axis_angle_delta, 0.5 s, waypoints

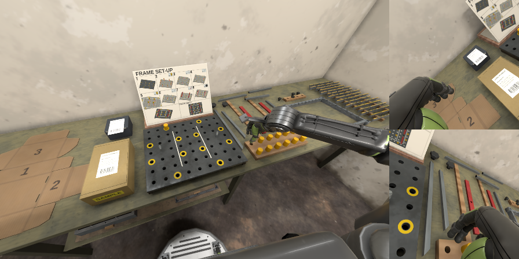R 450 -339 945, 1 0 -100, 94 -33 1, 35, tips 14 22 124, 23 72 126, 6 72 125, -10 40 66, -22 39 60. L 302 430 1179, 0 0 -100, -100 0 0, 96, tips 15 12 123, 21 -106 124, 4 -106 125, -13 -107 122, -28 -104 102. Base. Head -10 45. Camera 101 -14 1390, 70 -12 -71, -18 -98 0

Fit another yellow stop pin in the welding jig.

right position: -3.2 -6.0 -4.1; rotation: 0.04 0.05 -1.00 5.7; thumb: 0.0 0.0 0.0; index: 0.0 0.0 0.0; middle: 0.0 0.0 0.0; ring: 0.0 0.0 0.0; little: 0.0 0.0 0.0
left position: -0.1 0.0 0.0; rotation: 0.67 -0.72 0.18 0.1
base: 0.0 0.0 0.0
head: 0.1 0.0
